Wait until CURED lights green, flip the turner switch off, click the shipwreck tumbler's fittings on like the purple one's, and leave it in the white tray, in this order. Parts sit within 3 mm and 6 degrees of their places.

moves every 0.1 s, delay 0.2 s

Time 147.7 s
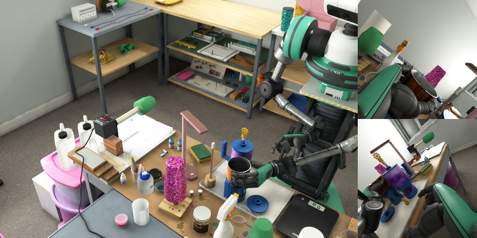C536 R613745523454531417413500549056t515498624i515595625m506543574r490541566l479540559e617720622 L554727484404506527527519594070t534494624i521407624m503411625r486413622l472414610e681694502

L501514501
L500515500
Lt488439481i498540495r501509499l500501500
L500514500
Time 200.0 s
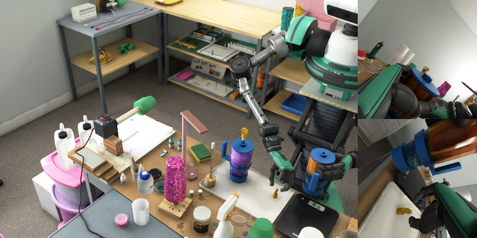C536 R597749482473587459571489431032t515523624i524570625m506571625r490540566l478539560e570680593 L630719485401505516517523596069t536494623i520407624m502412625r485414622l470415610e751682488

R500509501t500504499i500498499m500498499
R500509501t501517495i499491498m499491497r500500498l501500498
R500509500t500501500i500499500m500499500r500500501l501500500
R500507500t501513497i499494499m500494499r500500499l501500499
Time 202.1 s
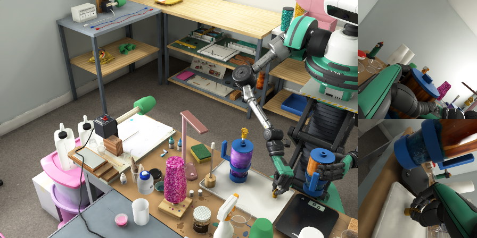C536 R597755482467587464559489420002t515536625i524554626m506553626r490540566l479539560e576691595 L630719485401505516517523596070t534494624i521407624m503411625r486414622l470415609e751682488

R500500500t507543473i494480488m498479485l501500497
Rr500500497
Rt507542475i494479489r500500497l501501497
Ri494478489m499479487
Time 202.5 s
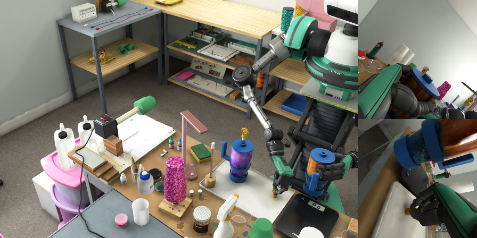C536 R597755482467587464559489420000t514539624i524552625m503552625r490540564l479539557e576691595 L630719485401505516517523596070t534494624i521407624m503411625r486414622l470415609e751682488

Rt506541476r500500497
Rr500500497l500500498 Lt495440481
hold
Rr500501497l500500498
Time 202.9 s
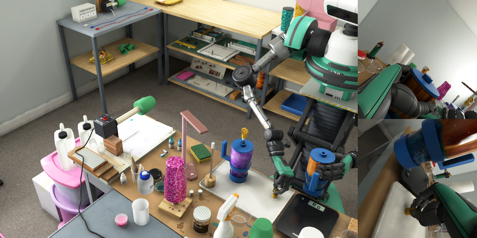C536 R597755482467587464559489420000t515539624i524553626m506552625r490540561l479540555e576691595 L630719485401505516517523596070t534494624i521407624m503411625r486414622l470415609e751682488

hold
R500498501
R500493501r499501499l500501499
R500487500
R500479500
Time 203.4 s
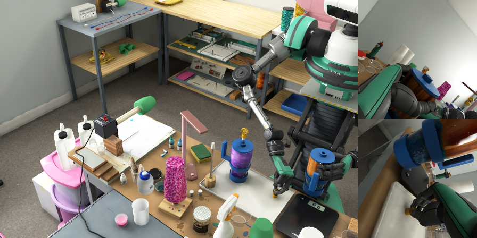C536 R597755482467587464559489420000t515539624i524552626m506552625r491541557l479540552e576691595 L630719485401505516517523596070t535494624i521407624m503411625r486414622l470415609e751682488

R500471500r500502499l500501499
R498463500 Lt496440481i500540495l501500500
R497457499
R497452499
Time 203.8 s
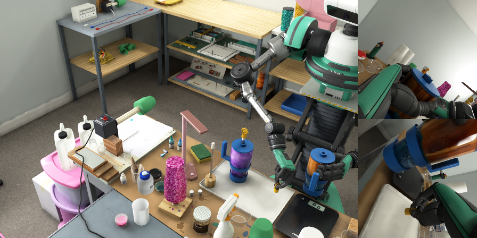C536 R597745482467587464559489420000t515539624i524552626m506552625r490542556l478541551e574688596 L630719485401505516517523596070t535494624i521407624m503411625r486414622l470415609e751682488

R496450499 Ll502501500
R492451500e488474501
R486455502501499500500 L498499501
R478460505501497500500 L494499503m502519496l497500500
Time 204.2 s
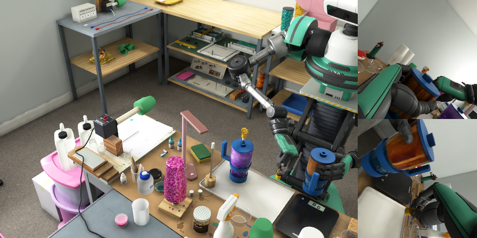C536 R595725481467587463559489420000t515539624i524552626m506552625r490543556l478542551e569680597 L630719485401505516517523596069t537494623i521408624m503412625r486414622l472415609e751682488

R471465507500496500500 L490500506
R463471510500496500500 L485500510l500500501
R457475512500495500500 L481501512l502499500
R454478514500494500500 L478500513t493440481l502501500
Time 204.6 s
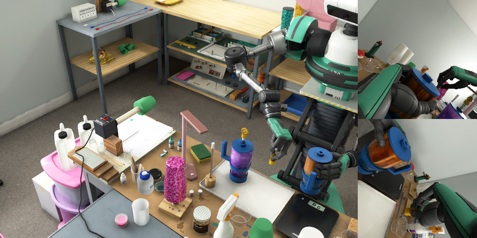C536 R585709484468587462562489422000t515539624i524552626m506552625r490543556l478542551e564670600 L627719486401505516517523596069t537494623i521408624m503412625r486414622l470415609e749683488

R454478514500494499500 L476500514
R454478513500494499500 L475501515l500503500
R454479513500494500500 L476502514t494440481l498501500e477513501
R455481513500495500500 L478502513i500540495l498499500e478511501
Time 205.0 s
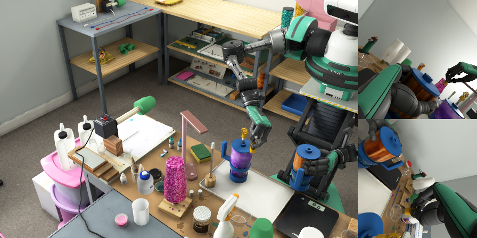C536 R566700489471587460568489428000t515539624i524552626m506552625r490543556l478542551e562665607 L618720492401505516517523596069t537494623i521408624m503412625r486415622l472415609e742689488

R457483513500495500500 L481503512
R461488511500496500500 L485506510t493440481l502498500
R465493510500497501500t505540476 L490508507l502501500
R471499508 L495508503
